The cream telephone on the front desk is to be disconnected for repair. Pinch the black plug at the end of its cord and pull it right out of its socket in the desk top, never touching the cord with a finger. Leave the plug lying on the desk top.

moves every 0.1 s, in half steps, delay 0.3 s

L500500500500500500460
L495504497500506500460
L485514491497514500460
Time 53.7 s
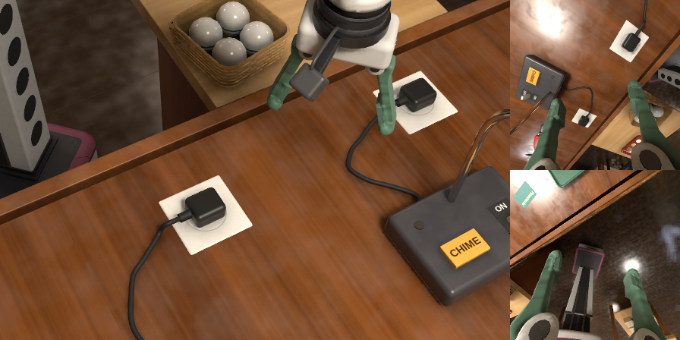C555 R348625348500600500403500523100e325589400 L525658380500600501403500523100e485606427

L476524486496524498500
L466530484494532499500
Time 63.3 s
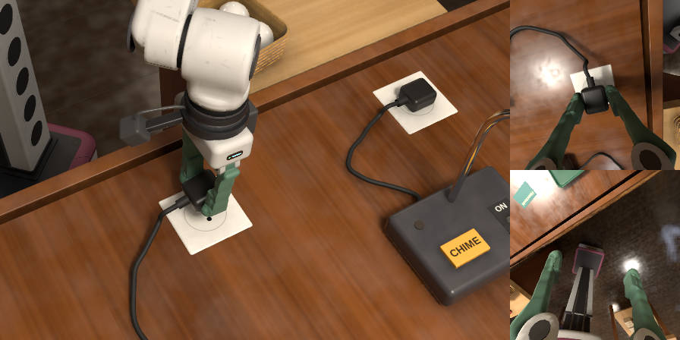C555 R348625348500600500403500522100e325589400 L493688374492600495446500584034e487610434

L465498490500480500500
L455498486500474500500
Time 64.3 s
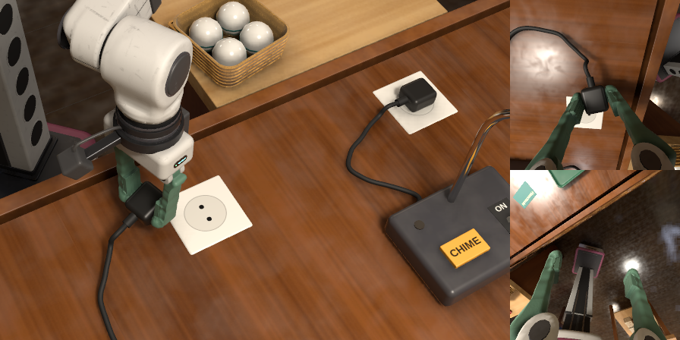C555 R348625348500600500403500522100e325589400 L476689368495600494421500562034e487623433

L498502501
hold
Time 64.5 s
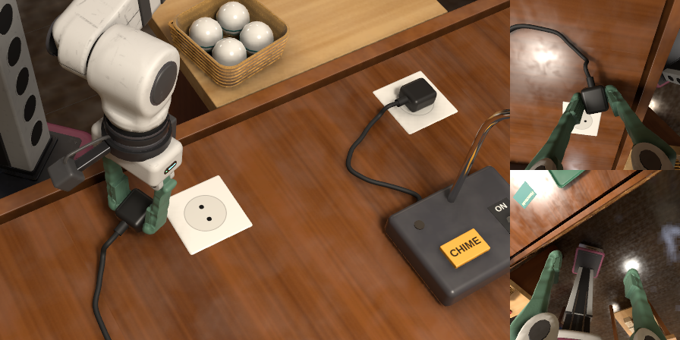C555 R348625348500600500403500522100e325589400 L474691367495600493418500558034e486628433

hold
L500500500500500500529
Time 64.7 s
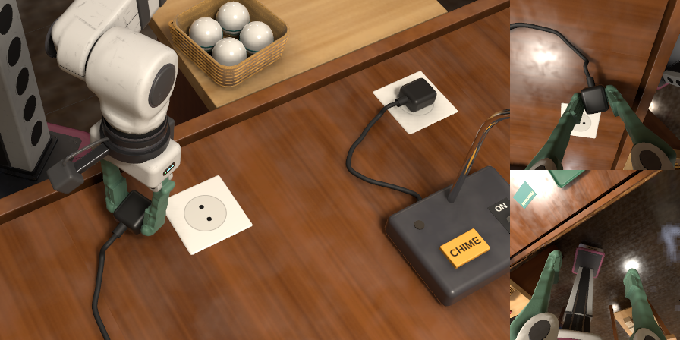C555 R348625348500600500403500522100e325589400 L474692367495600493418500557034e486629433

hold
hold
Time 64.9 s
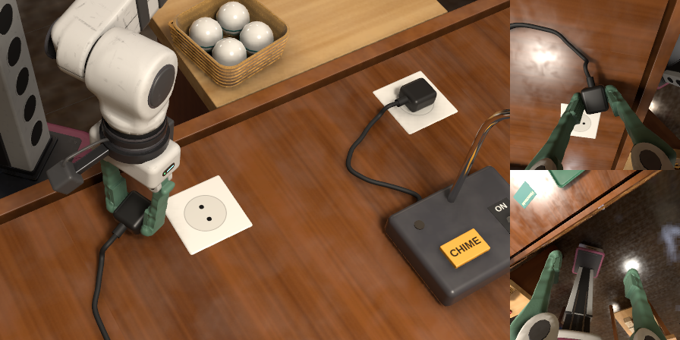C555 R348625348500600500403500522100e325589400 L474692368495600493418500557034e486629433

hold
hold
hold
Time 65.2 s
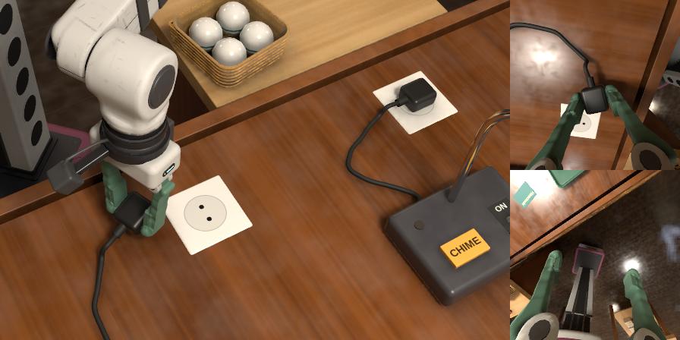C555 R348625348500600500403500522100e325589400 L474692368495600493418500557034e486629433

hold
hold
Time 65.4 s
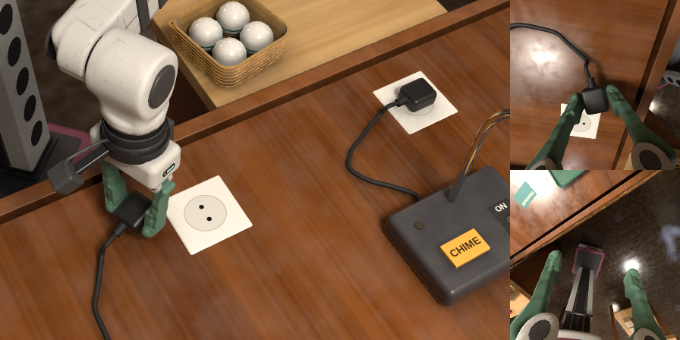C555 R348625348500600500403500522100e325589400 L474692367495600493418500557041e486629433

hold
hold
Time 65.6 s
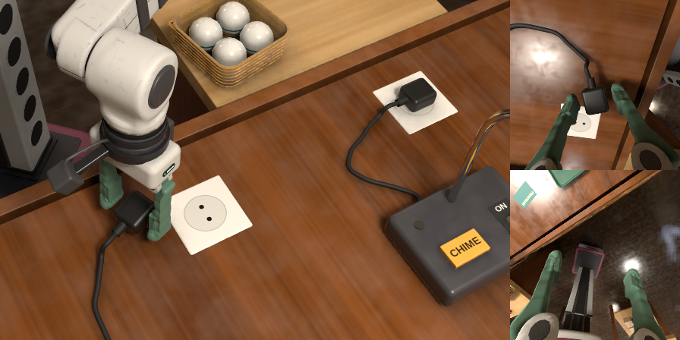C555 R348625348500600500403500522100e325589400 L474692367495600493418500557058e486629433

L500498500
L501488502
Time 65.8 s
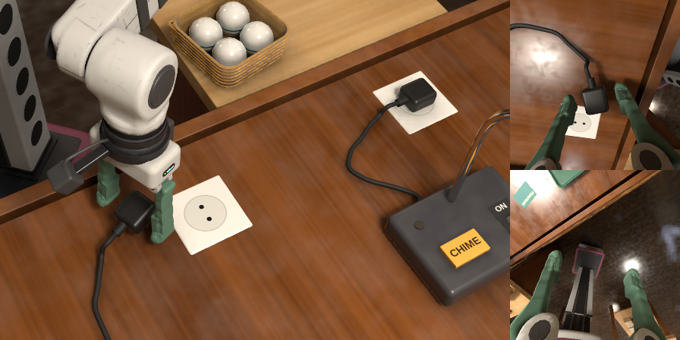C555 R348625348500600500403500522100e325589400 L474692367495600493418500557064e486629433

L501476502
L500464503502500499500
L501454504505500496500
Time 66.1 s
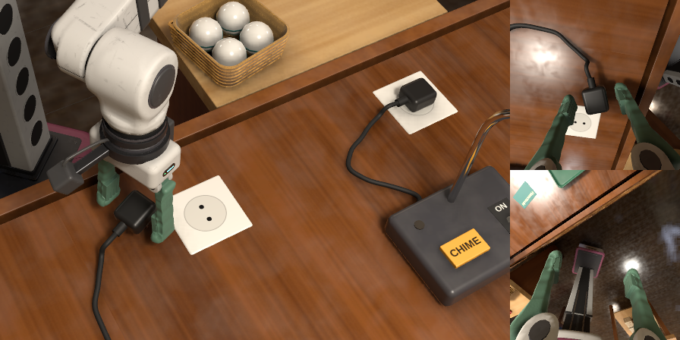C555 R348625348500600500403500522100e325589400 L474692367495600493418500557064e486629433

L502446506508500494500
L505444509512500493500
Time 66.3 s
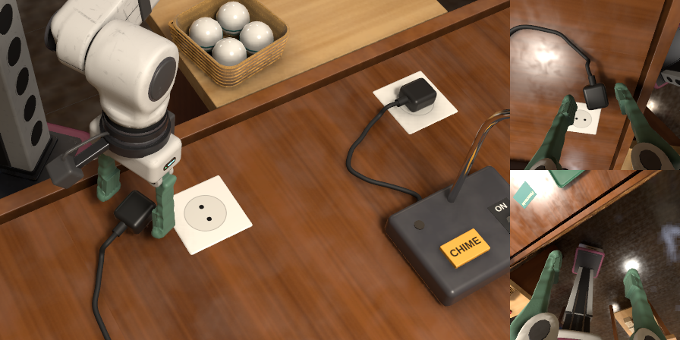C555 R348625348500600500403500522100e325589400 L474687368495600493418500557064e487622432

L505456509514500491500
L505470506512500493500
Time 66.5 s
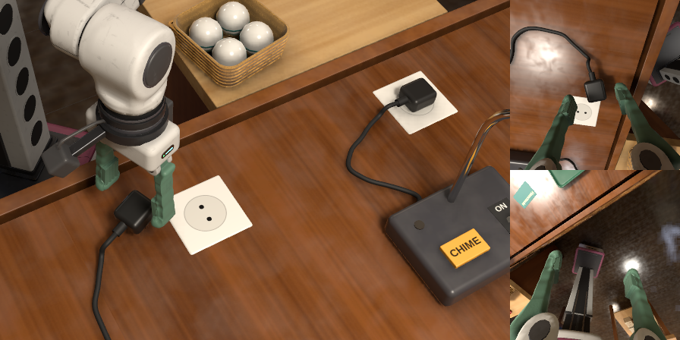C555 R348625348500600500403500522100e325589400 L474682368498600496418500557064e487614431

L504486505507500496500
hold
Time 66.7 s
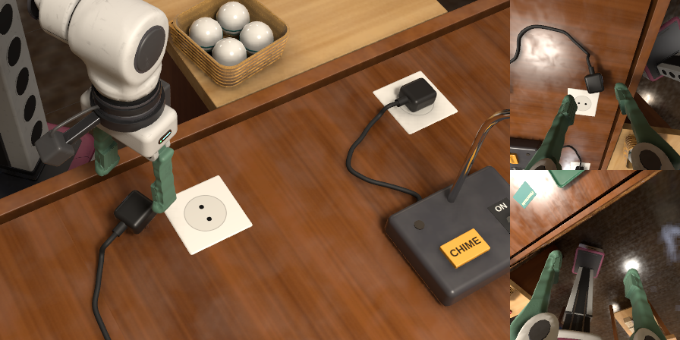C555 R348625348500600500403500522100e325589400 L475677369500600500418500557064e486611430

hold
hold
